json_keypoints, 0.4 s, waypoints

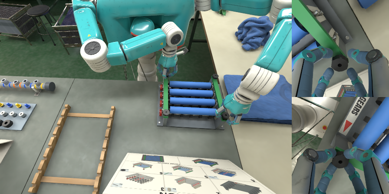R 286 87 878, 1 -1 -100, 92 -39 1, 24, tips 0 -19 123, 17 0 123, 0 19 123, -16 0 123. L 530 300 877, 1 -1 -100, -5 100 -1, 38, tips 0 26 124, 26 0 123, 0 -26 123, -26 0 123. Base. Camera 787 -21 1417, -56 0 -83, 5 100 -3
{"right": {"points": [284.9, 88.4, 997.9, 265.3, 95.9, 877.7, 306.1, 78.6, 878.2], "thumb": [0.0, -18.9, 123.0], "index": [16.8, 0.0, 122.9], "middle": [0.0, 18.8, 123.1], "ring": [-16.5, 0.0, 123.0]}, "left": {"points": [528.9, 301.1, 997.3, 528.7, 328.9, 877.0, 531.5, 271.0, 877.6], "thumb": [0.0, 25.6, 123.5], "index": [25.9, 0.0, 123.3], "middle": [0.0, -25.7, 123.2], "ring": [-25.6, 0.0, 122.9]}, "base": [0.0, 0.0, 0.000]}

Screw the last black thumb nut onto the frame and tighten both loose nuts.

{"right": {"points": [284.9, 87.9, 997.6, 278.1, 100.0, 877.5, 293.1, 74.4, 877.7], "thumb": [0.0, -6.8, 117.4], "index": [1.0, 0.0, 115.0], "middle": [0.0, 0.9, 114.3], "ring": [-0.2, 0.0, 114.6]}, "left": {"points": [528.4, 300.2, 997.7, 511.4, 322.4, 877.4, 548.4, 277.6, 877.9], "index": [25.6, 0.0, 123.0], "middle": [0.0, -26.1, 122.4], "ring": [-25.4, 0.0, 122.9]}}
